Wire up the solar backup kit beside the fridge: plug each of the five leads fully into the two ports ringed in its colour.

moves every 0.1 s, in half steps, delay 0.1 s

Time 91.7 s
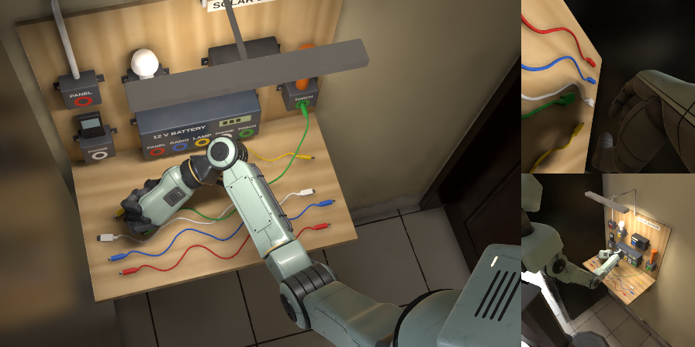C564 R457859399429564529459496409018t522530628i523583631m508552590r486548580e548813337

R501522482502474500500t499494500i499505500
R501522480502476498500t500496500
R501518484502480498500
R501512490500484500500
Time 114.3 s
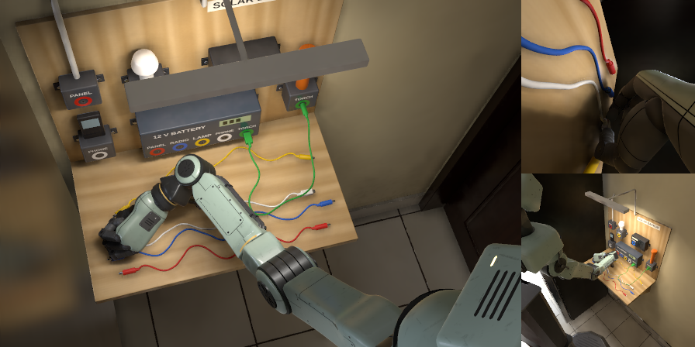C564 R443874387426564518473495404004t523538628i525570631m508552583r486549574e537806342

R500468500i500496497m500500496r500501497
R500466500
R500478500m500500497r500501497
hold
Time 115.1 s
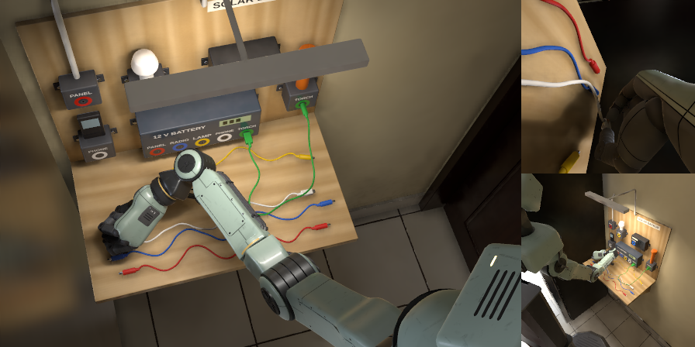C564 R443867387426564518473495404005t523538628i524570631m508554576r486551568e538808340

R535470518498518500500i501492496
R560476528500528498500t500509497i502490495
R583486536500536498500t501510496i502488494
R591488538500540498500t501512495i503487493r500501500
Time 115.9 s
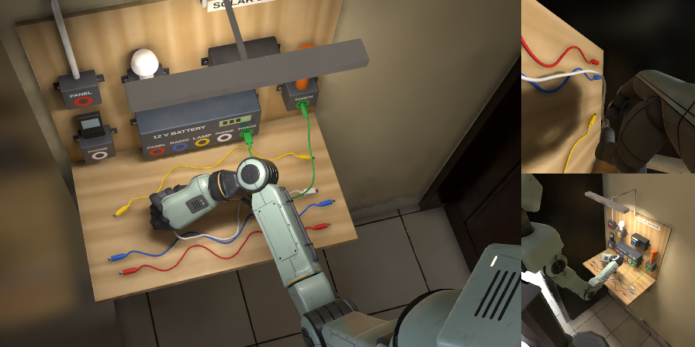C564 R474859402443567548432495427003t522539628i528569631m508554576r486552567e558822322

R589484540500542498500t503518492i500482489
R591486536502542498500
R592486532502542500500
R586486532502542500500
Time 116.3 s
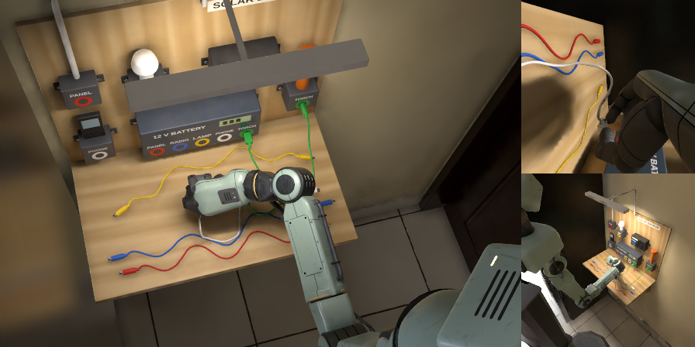C564 R495855411462567563413496451003t523539629i524568631m508554576r486552567e566825313

R573486535502538500500
R545488539502526502500
R519492543502514502500
R504498528t501517491i503485491m500500499
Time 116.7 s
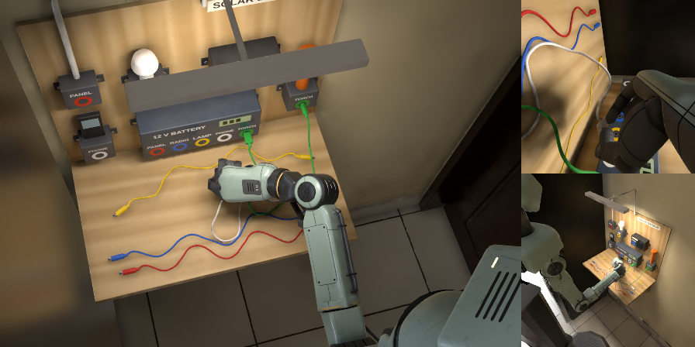C564 R509852419476566571404495473003t523539629i524568631m508554576r486552567e569826307

R501500510t501513493i502489494r500500499
Rt501510495i502491495
Rt501509496i500492496
R500500498
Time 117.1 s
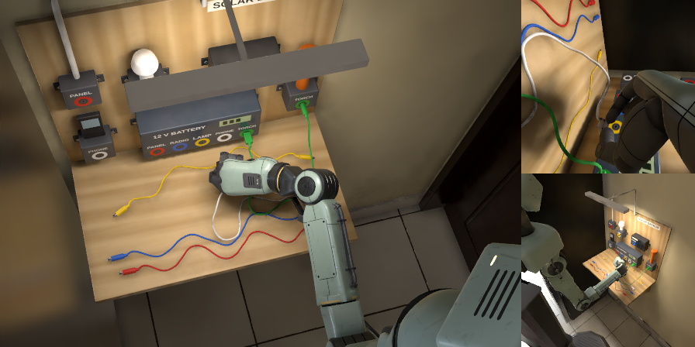C564 R510852422477566572403495474003t522539629i525568631m508554575r486552566e569826309

Rr500500501
R488508495502506498500
R469520486502516498500
R454538479502522498500t501510495i502491495
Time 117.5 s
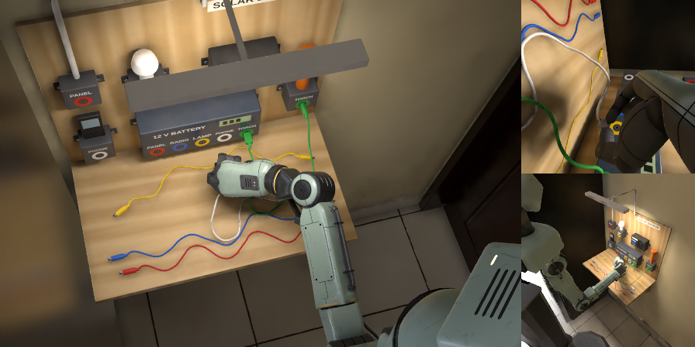C564 R508853421481566573403496478003t522539629i524568631m508554575r486552567e569826308

R450558477504528498500t501511494i502490494
R460568479504526500500t501513493i502488493
R481566483504518502500t502515492i503486492
R497554490502510502500t502517491i503485491
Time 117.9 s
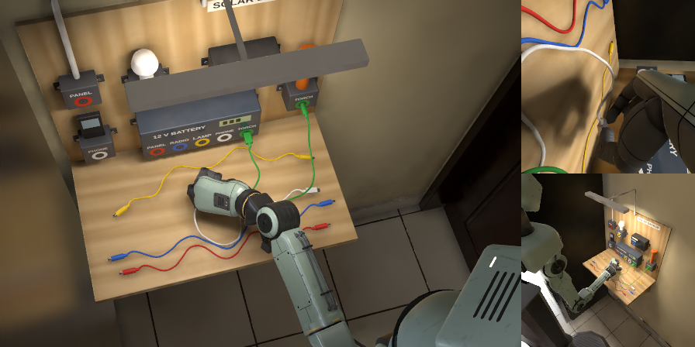C564 R499866417496565576400497497003t522539629i524568631m508554575r486552567e568827301

R502536496t502519490i503483490
R500522498t502517491i500484490
R498514498t502512493i499488492r500500499
Rt502506497i500494496
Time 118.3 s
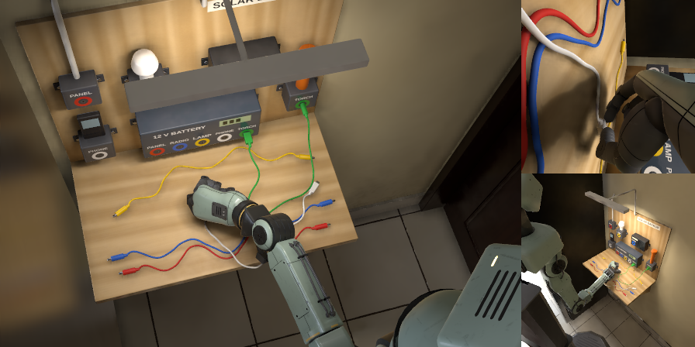C564 R500873416498564577400497500003t522540629i527568632m508554575r486552567e569828299

R500502500t501500500i501500500r500500501
Rt500499500r500500501
Ri501501500
Rt500498500i501502500
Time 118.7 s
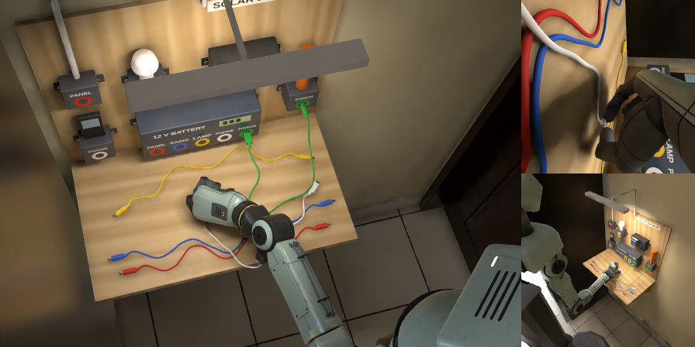C564 R500874416497564577400497499003t522539629i528569631m508554575r486552568e569827299

Rt500498500
Rt500495500i501506500m500500501
Rt500497500i498506500m500499506r500498505
R500500500t500499500m500499507r500497508
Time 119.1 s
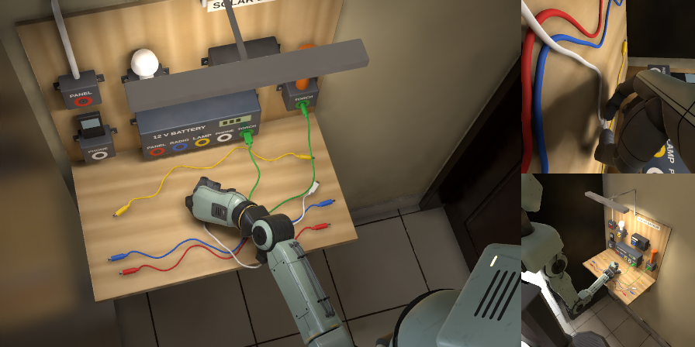C564 R500874416497564577400497499009t522536629i529573631m508554576r486552568e569828299

Rt500502500i497502500m500500507r500497508
R500502500t500500499i497502499m499500507r500499506
R500506500m499500506r500499504
R500508500i498501499m500499505r500500503
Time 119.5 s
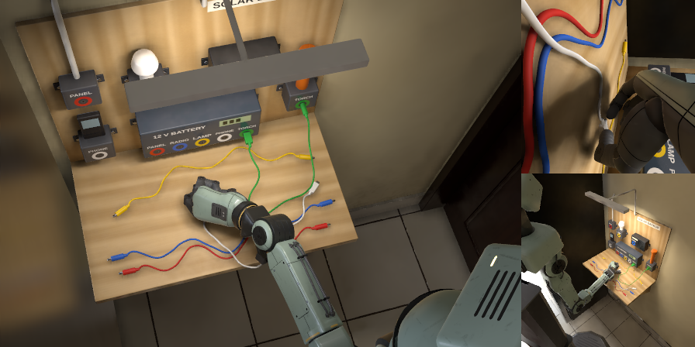C564 R500875416497564577400497499011t522536628i524577631m508553586r486549578e569827299

R500506500m500499503
R500504500t500500501r500500501
hold
hold
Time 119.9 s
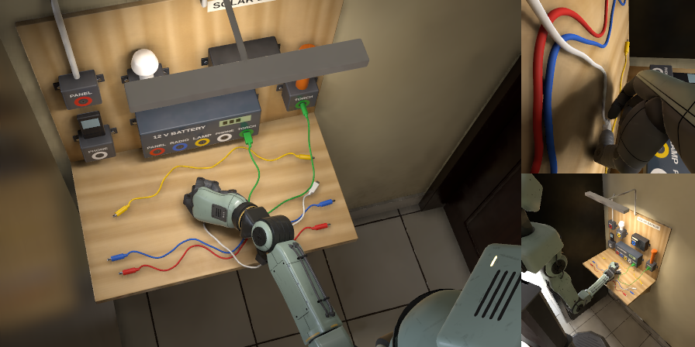C564 R500876416497564577400497499010t522535629i523577630m508552589r486548579e569827299

R500502500
R500504500t500501500i500498500
Rt501504500i501495500
Rt501504500
Ri501495500
Ri500495500
Rt500502500i500495500
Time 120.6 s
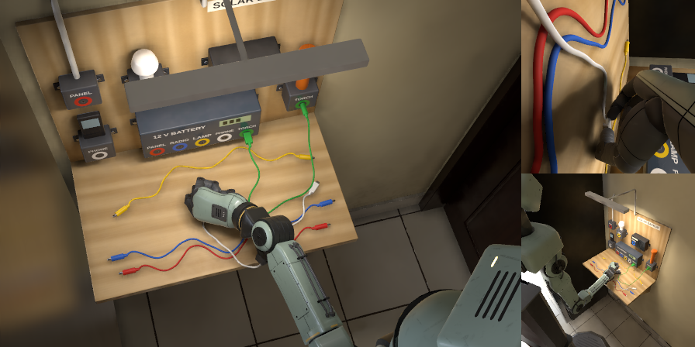C564 R500876416497564577400497499005t522539629i524573631m508552589r486548579e569827299

Rt500499499i500498499
Rt501503497i501495497m500500497r500500497
Rt502508496i502492495m500500496r500500496
hold
Rt501509497i502491497m500500496r500500497
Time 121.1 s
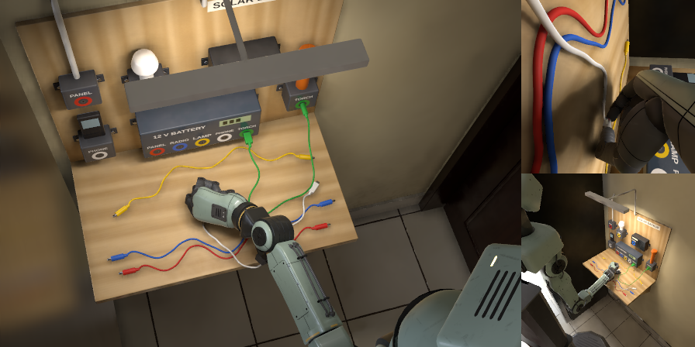C564 R500876416497564577400497499003t522539627i524571630m508552586r486548576e569827299

R500498498t501509497m500500496r500500497
R500492500i501491496r500500497
R504482502i501492496m500500496r500501497
R506474502t500505498i500495498m500500496r500501497
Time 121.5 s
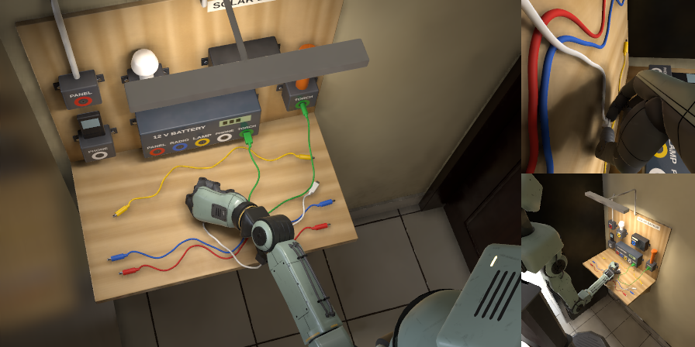C564 R500874416497564577400497499003t522539628i525570630m508552582r486548573e569828299

R510468501t500504498i500496498r500501497
R512464503m500501497r500501497
R508476503
Rm500501498r500501498
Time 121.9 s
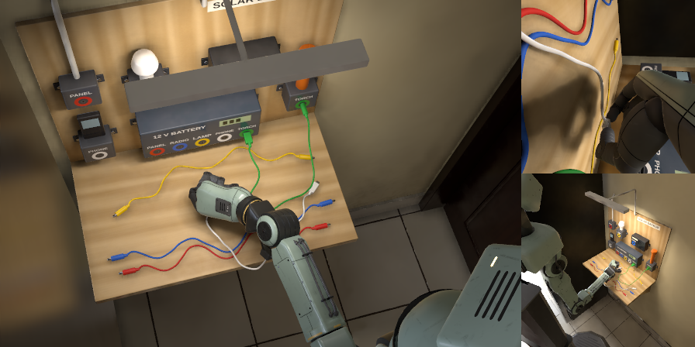C564 R502867417497564577400497499004t522539628i524570630m508553577r486550569e569828298

hold
hold
R500484502498492498500
R500468506496484496500
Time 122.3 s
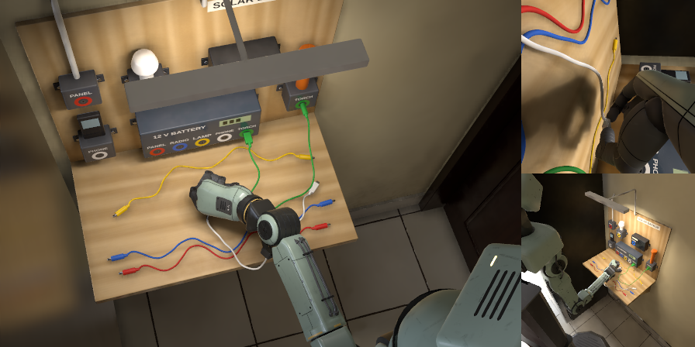C564 R502867417497565576400497498004t522539628i524571630m508553576r486551568e569828298

R507458510494478496500t501505498r500501500
R517454509492476499500t501506498i501494498
R534456506496476500500t501507497i501493497
R546460503502478504500t501508497
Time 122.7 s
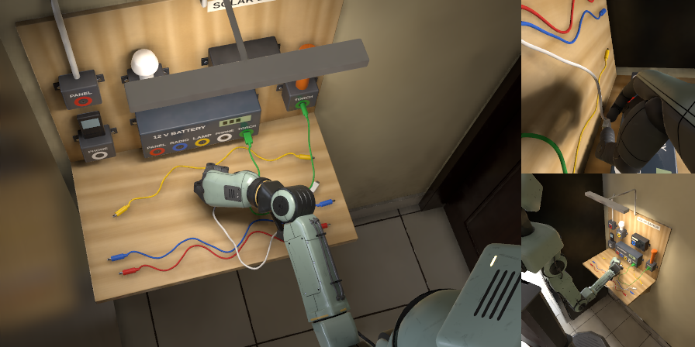C564 R504857418485568572402498482004t522539628i524570630m508553576r486552568e568827304

R537472513504486504500t501509497i501492496
R518484525504492502500t501510496i502491495
R503494520t501509497i501492496m500501499
R501500508t501505498i501495498
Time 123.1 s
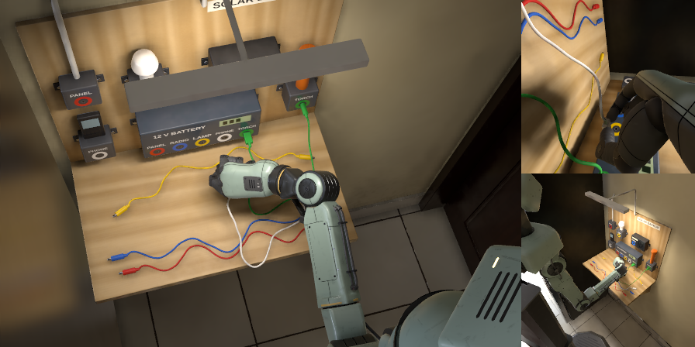C564 R510852421477565572404497472004t522539628i524570631m508553576r486552568e569826308

Rt501504498i501496498
hold
hold
hold
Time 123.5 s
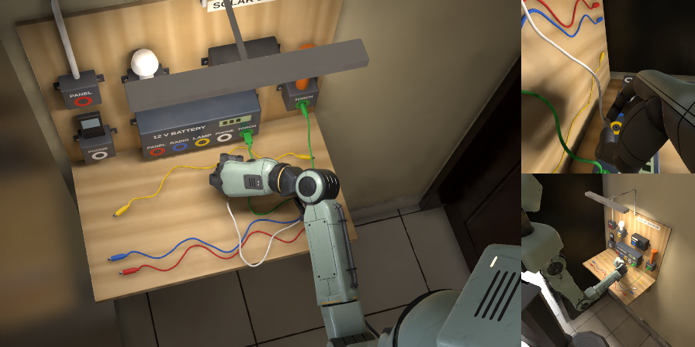C564 R510852421477565572404497472004t522539628i524570631m508554575r486552568e569826309

hold
R495500514
R492500529500500498500
R489498537502500494500
